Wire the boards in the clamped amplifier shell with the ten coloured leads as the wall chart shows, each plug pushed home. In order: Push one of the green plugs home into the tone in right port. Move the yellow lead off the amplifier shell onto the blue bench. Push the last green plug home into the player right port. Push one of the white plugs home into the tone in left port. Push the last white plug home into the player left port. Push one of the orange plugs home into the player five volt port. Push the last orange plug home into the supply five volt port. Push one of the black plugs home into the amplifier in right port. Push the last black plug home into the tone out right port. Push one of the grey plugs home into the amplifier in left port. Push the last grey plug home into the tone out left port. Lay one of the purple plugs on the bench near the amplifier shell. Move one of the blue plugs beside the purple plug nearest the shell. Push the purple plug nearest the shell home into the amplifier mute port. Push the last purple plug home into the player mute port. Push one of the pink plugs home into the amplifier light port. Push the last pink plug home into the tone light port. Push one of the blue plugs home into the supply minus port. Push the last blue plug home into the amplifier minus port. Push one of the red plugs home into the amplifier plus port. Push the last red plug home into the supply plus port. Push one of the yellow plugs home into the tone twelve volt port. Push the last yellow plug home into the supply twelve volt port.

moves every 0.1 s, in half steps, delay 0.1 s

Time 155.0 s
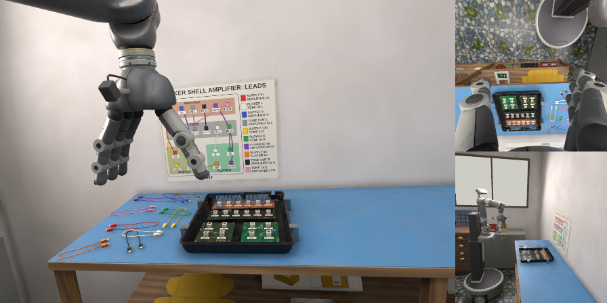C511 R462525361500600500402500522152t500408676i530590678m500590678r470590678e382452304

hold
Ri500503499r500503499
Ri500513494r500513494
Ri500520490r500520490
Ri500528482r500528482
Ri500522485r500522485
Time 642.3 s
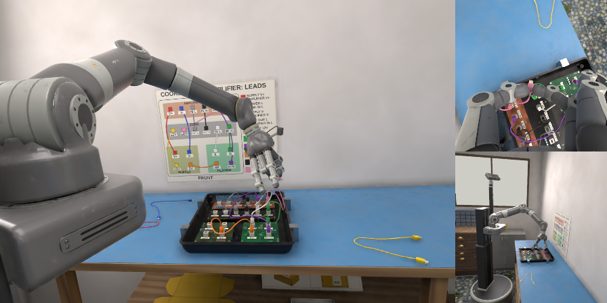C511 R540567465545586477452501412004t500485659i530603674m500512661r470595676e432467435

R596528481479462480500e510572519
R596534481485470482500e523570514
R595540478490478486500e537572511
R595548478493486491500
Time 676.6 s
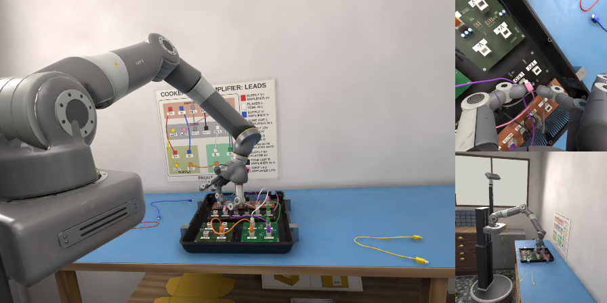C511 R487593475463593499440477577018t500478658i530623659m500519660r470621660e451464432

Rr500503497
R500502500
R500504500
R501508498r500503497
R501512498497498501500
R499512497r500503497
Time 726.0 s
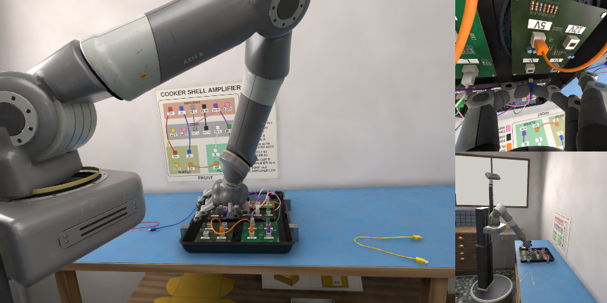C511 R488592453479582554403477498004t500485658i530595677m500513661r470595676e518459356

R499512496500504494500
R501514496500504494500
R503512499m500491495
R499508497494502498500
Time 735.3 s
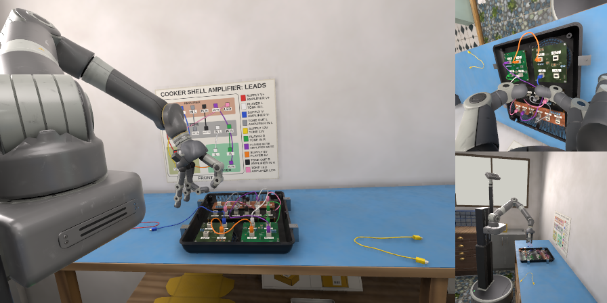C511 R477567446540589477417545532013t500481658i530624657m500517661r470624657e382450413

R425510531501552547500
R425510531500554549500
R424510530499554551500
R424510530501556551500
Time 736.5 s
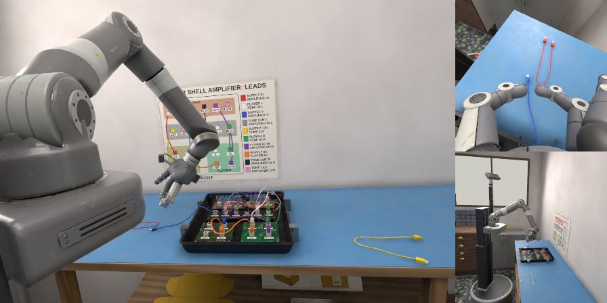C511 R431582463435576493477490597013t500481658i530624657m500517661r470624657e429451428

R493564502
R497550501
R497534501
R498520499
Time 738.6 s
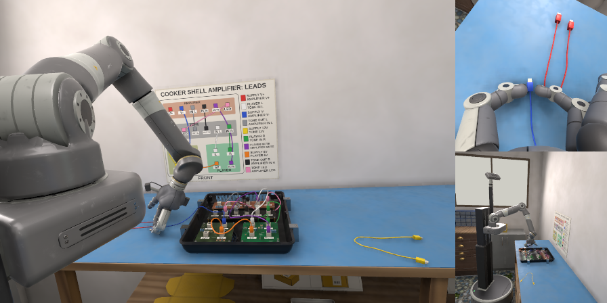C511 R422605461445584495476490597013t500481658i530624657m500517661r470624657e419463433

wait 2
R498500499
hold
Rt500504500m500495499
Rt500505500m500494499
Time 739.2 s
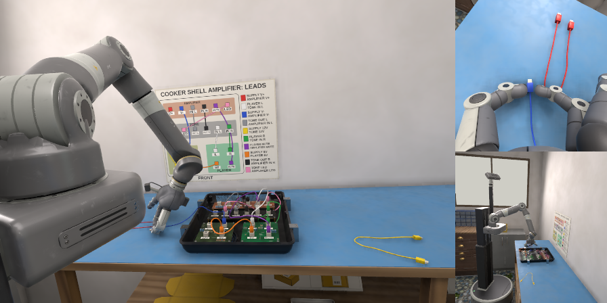C511 R422605461445584495476490597013t500481658i530624657m500517661r470624657e418463433

Rt500505500
Rt500504500m500495500
Rt500500499m500498499
Rt500502498i500496503m500495497r500496503
Rt500504496i500493506m500491494r500493506
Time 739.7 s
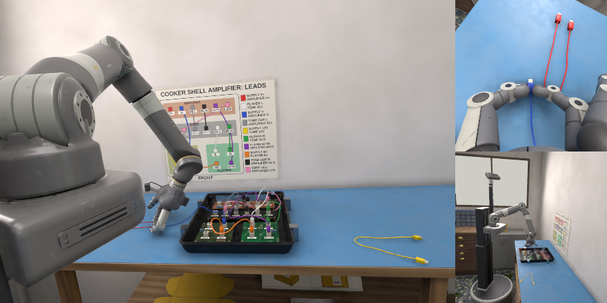C511 R422604461445584495476490597005t500485659i530624657m500512661r470624657e418463433

Rt500505496i500493506r500492506
Rt500506497i500492506m500490495r500492506
Rt500505498i500492506m500493497r500492506
R501500498t500505497i500492506m500492496r500492505
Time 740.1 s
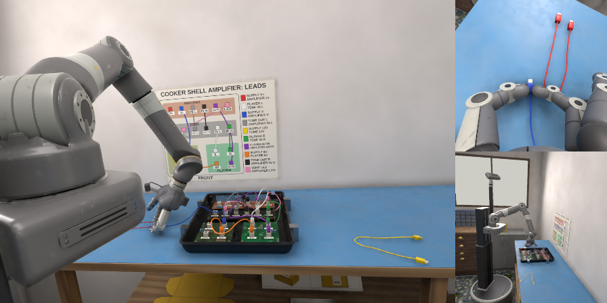C511 R422605461445584495476490597005t500484658i530617663m500512660r470618662e418463433

R501496498t500506497i500492505r500492505
R501490498i500492505m500490495r500492505
R498480499i500492505r500492505e487486493
R497470501t500507496i500492505r500493504
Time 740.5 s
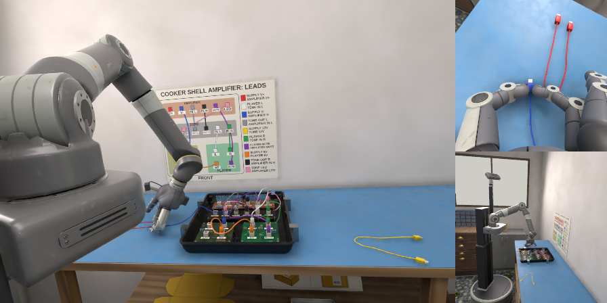C511 R422603461445584496476490597005t500484658i530607670m500512660r470611666e418462432

R500470500t500505497i500493504m500493496r500493504
R503478499500500500500t500504498i500497501m500495498r500495503
R502488501i500500499
Rr500498502
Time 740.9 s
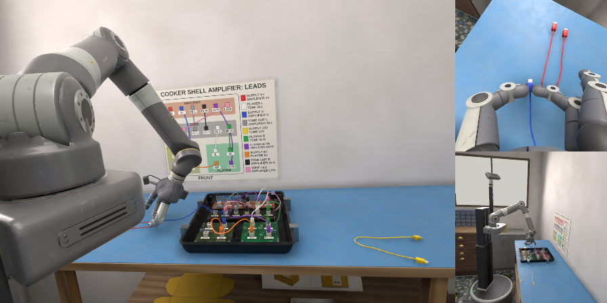C511 R422598461446584495477490597005t500484658i530599675m500512660r470603671e417457430

Ri500502499m500495497
R500500500
R500498500500498500500i500502499m500494497r500501500
R505490504500492500500t500505497i500498501m500492495r500498501
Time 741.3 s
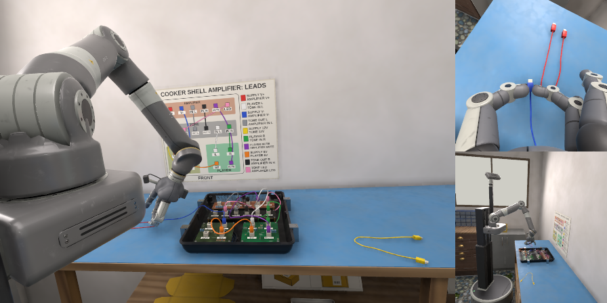C511 R422597461446584495476490597005t500484658i530601673m500512661r470601673e417457430

R510480508502484501500i500496502r500496502
R520468516503474499500t500506497i500495502m500491495r500495503
R531456521503462499500i500496502r500495502
R538446530504448499500i500497501m500490495
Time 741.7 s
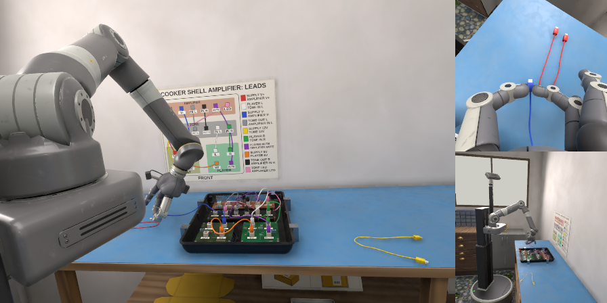C511 R424593463447584490465489593004t500484658i530598675m500512660r470599674e417456430

R546440537509440499500t500508496m500489494
R554440540511438498500t500509495m500487493
R558444541514440496500t500510494m500485491
R561454545521442495500m500484490
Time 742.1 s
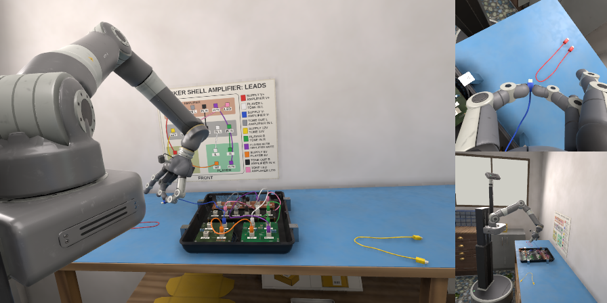C511 R435580470456586474429484568004t500484659i530595676m500512661r470595676e420455430

R564464546527444495500t500511493m500482489r500499501
R567474545537450496500
R571484546545458499500i500499501
R571494544552468501500
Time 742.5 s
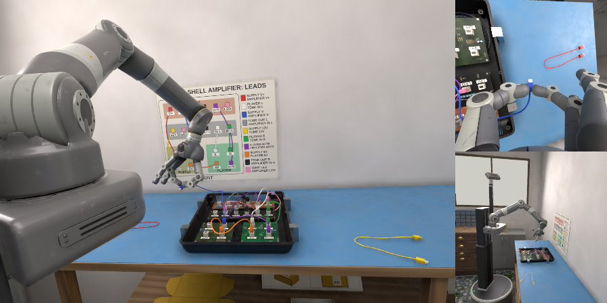C511 R449572480470593477407477528004t500484659i530595676m500512661r470595676e422453429

R572500542556476503500e550462479
R569508539558484503500e580458473
R565512538557488505500e592466473
R562522535556492505500
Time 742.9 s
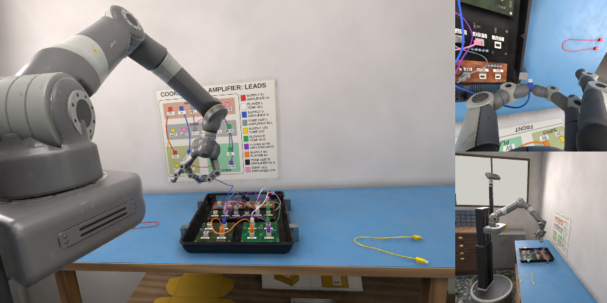C511 R465572491470595510405470497004t500484659i530594677m500512660r470594677e434446425

R556536533551496505500
R548550527540498506500
R540558520530500504500
R525558513520500503500
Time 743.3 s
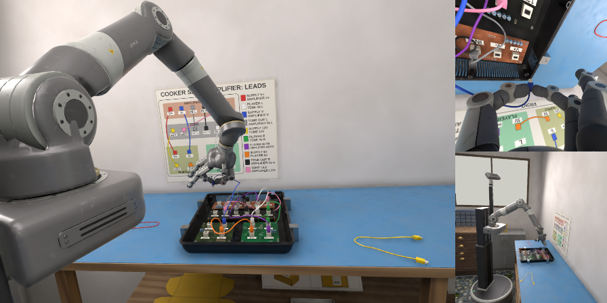C511 R477579499464584541407470480004t500484659i530594677m500512660r470594677e453449424

R511552506
R501544503
R500530500t500511494m500484491
R501518498t500508496i500499500m500489494r500499500
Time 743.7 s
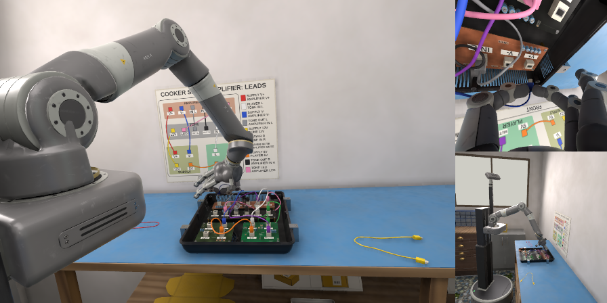C511 R481590501463580547407471477004t500484659i530594677m500512660r470594677e460458426

Rt500506496m500491495
R500502500
Ri500501500r500501500
hold
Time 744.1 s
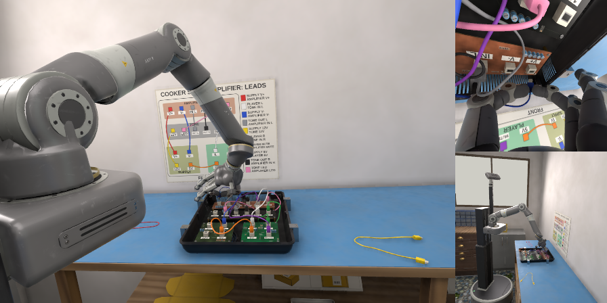C511 R481593501463580548407471477004t500484659i530593677m500512661r470593677e461460427

R498500499
hold
hold
R497506501502484494500
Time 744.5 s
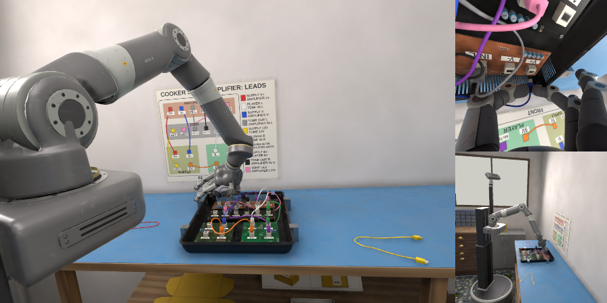C511 R481593501463580548407471477004t500484659i530594677m500512661r470594677e461460427

R496512501501472490500
R497516501500480494500t500507496m500490495
R498512499499494497500t500508495m500488493
R502504494494510494500t500507496m500489494
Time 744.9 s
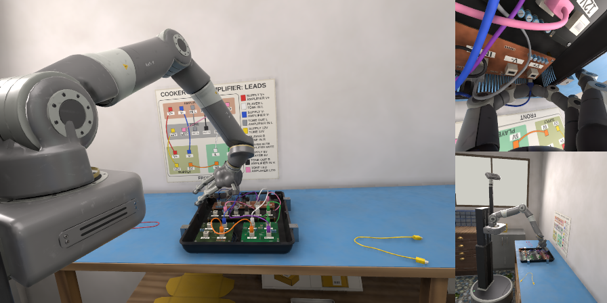C511 R480595501461581543410476464004t500484659i530594677m500512661r470594677e460463428

R502496488486522491500t500506496m500491495
R500492489484526490500t500507496m500490495
R501494490482528490500t500508495m500488493
R501496490481528489500t500509494m500486492
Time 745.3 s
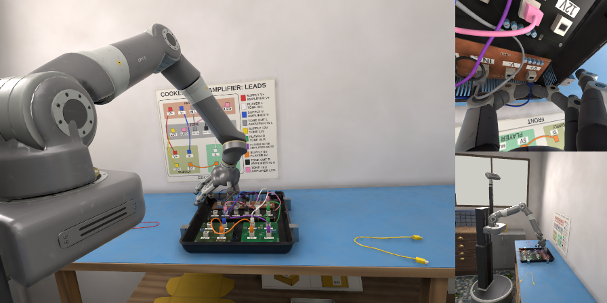C511 R481595499473587540404479482004t500484659i530594677m500512661r470594677e454459429

R498496489481526489500t500510494m500485491
R495496490482524491500t500511493m500483490
R497496490481522493500t500512493m500481489
R500498494489514496500t500511493m500484490
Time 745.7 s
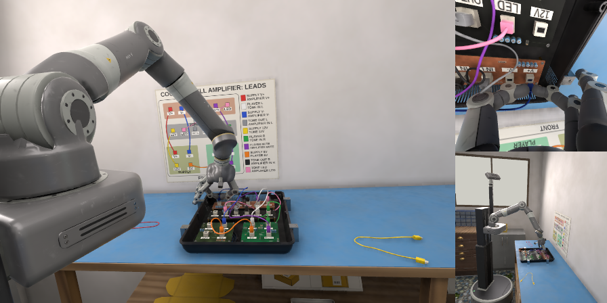C511 R480594497486594531401484504004t500484659i530594677m500512661r470594677e442457430

Rt500509495m500486492
R500500500
R500500500498500499500t500510494m500485491
Rt500511494m500484490
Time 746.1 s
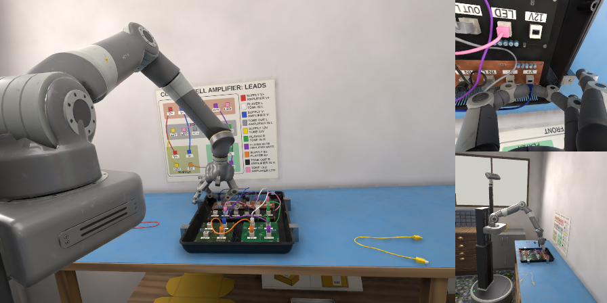C511 R481594496488595529401485508004t500484659i530595676m500512661r470594677e438457431

Rt500512493m500482489
Rt500511494m500484490
R500498500t500509494m500486491
R499492502498500499500
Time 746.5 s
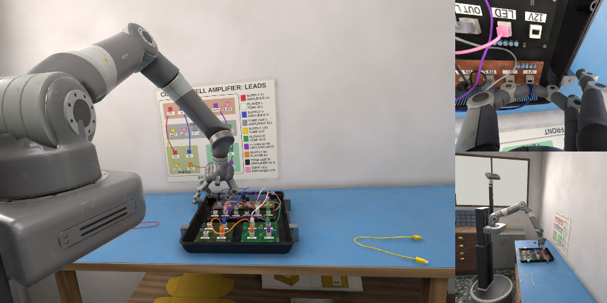C511 R480594496488595528401486508004t500485659i530595676m500512661r470594677e437457431

R500484500497500501500
R501480492499500504500t500507496i500499500m500490494r500499500
R507480481499498508500
R522488485
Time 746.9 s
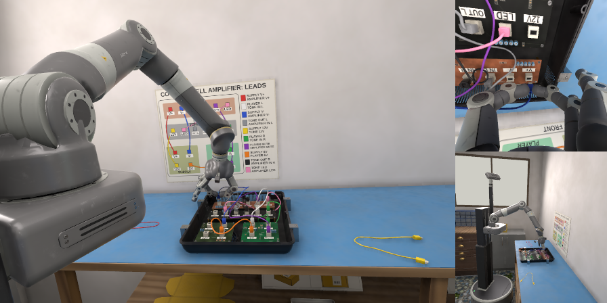C511 R480591495487595527402484508004t500485659i530594677m500512661r470594677e437455430

R537496492m500489494r500501499
R542500494m500490494
R538502494
R525504496500502494500
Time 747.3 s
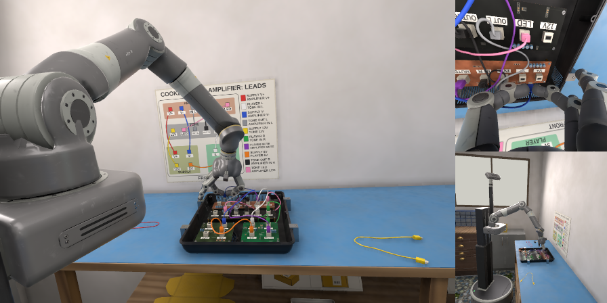C511 R488590493485595527402482507004t500485659i530594677m500512661r470594676e443455429

R506506500500504487500
R497504501500502489500i500501500m500489494
Rm500490494
hold
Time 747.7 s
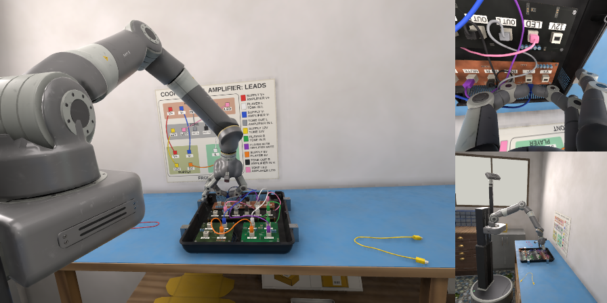C511 R490591493491596527401488509004t500485659i530595676m500512661r470594676e441456430

hold
hold
R500504500
R504508499
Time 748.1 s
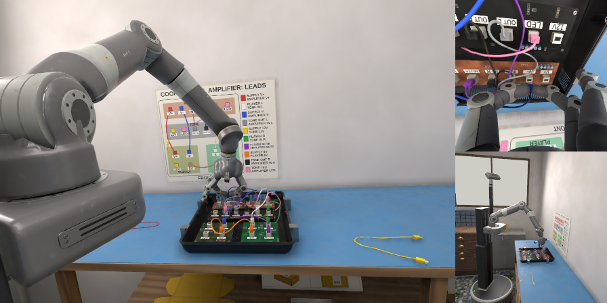C511 R490591493491596527401488509004t500485659i530595676m500512661r470594676e441456430

R504510499
R500508500
R498508499
R498508499
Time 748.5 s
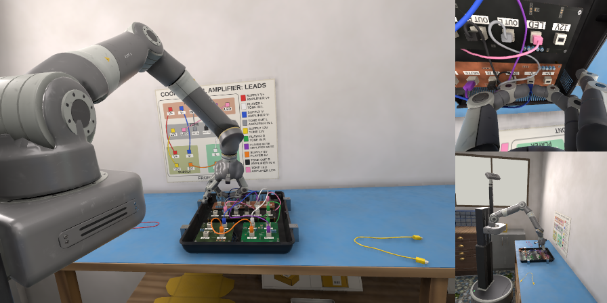C511 R491592493491596527401488509004t500485659i530595676m500512661r470594676e441457430

R500508500t500508495m500488493
Rt500509495m500486492
R498508499t500510494m500485491
Rt500511494m500483490
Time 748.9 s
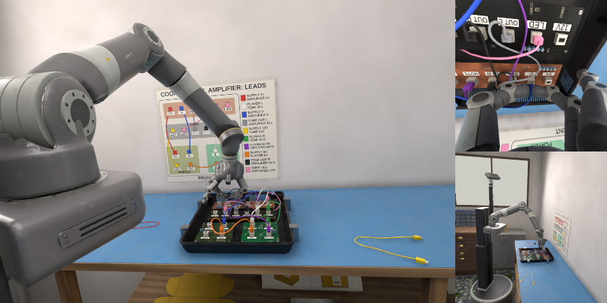C511 R491593493491596527401488509004t500485659i530596676m500512661r470594676e442458431

Rt500512493m500482489
Rt500512492m500481488
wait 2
R498502499
R498498499
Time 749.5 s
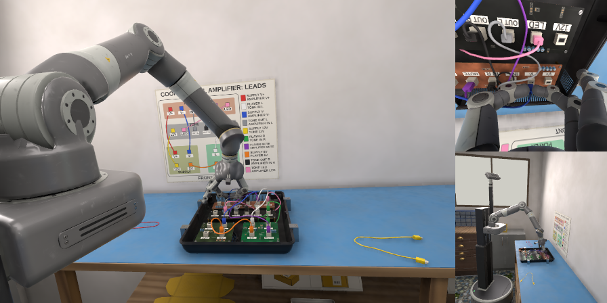C511 R491593493491596527401488509004t500485659i530596676m500512661r470594676e442458431

R498498499499500502500
R498500499501500504500t500511494i500499500m500483490
R500504500t500508495i500498500m500488493r500499501
R500506500t500507496m500490494
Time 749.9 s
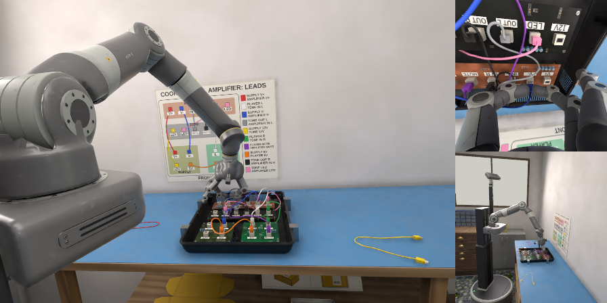C511 R491593493489596527401486509004t500485659i530594676m500512661r470594676e442457430

R500506500m500489494
R500506500t500508495i500501500m500487493r500501500
Rt500509495m500486492
Rt500510494m500484491
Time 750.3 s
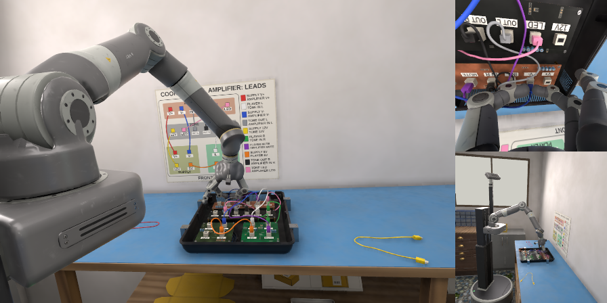C511 R491593493489596527401486509004t500485659i530594676m500512661r470594677e443458430

Rt500511493m500482489
Rt500512492m500481488
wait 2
R497506501487500500500
R497506501477500500500
R496506501473500499500
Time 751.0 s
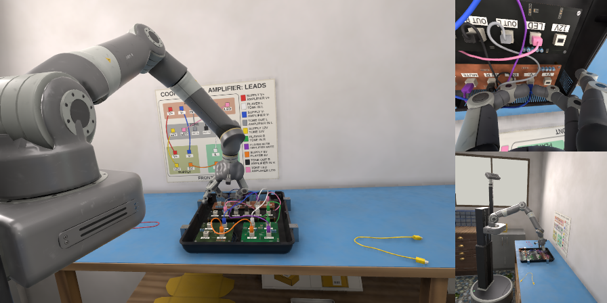C511 R491593493489596524401487510004t500485659i530594677m500512661r470595676e442459431

R496506501471500498500
R496508499475500500500
R496510499483500500500
hold
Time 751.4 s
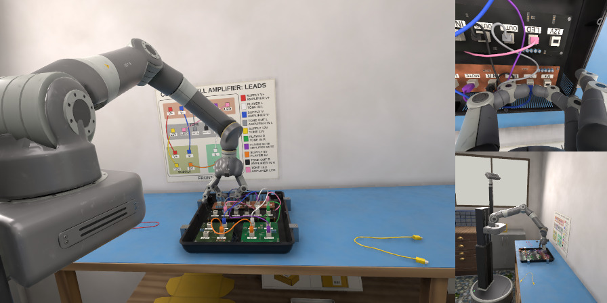C511 R490593493490599505401490512004t500485659i530594677m500512661r470595676e438467435

R497510497496500501500
hold
hold
R499512497t500514492i500501499m500478486
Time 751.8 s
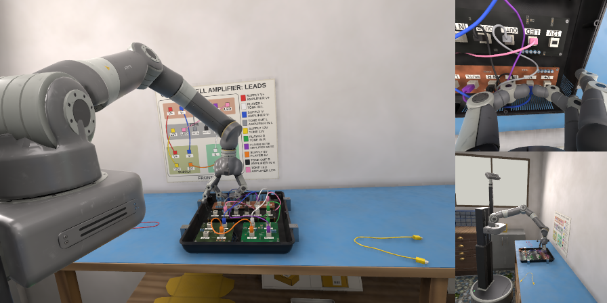C511 R490593493491600502401491512004t500485658i530594677m500512661r470595676e438468435

R497514497t500517489m500473481
R497518497497504501500t500518488m500472480
R497518497497510501500
R497520497495514502500
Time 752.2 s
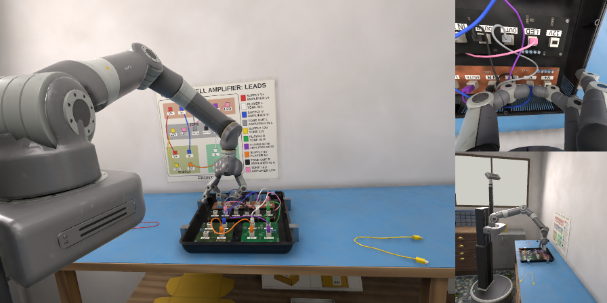C511 R490594493491600502401491514004t500485658i530595676m500512661r470595676e438469435

R496522499494516504500t500518489
R498522499494516504500
R497522501495516502500
R498522506496510501500
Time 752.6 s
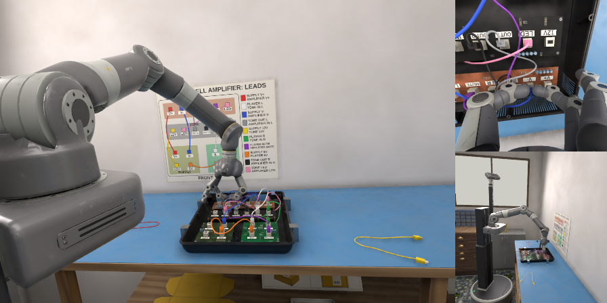C511 R490594492489599500403490522004t500485658i530594676m500512661r470596676e439470436

hold
R497520508498506499500
hold
R498520506497506497500
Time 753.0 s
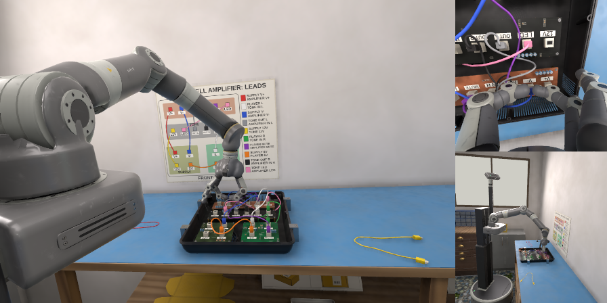C511 R490595492487599499404488524004t500485658i530594676m500512661r470597676e441471436

hold
hold
R499508504499504497500t500516490i500502499m500474482r500501499
R500500500500500500500t500508494i500508496m500485490r500511494
R500498500499500502500t500499498i500518491m500499497r500517490
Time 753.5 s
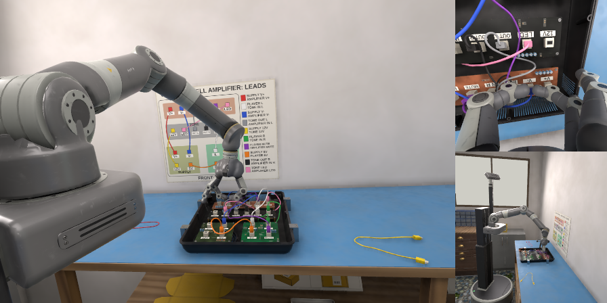C511 R490595492487599500404487523004t500485658i530594676m500512661r470597675e440471436

R500496500501500504500t500496500i500523487m500505499r500521487
R501490504502496501500t500496500i500517489m500506499r500518487
R501486509503490497500t500496500i500515488r500513490
R500490511503486492500m500502500
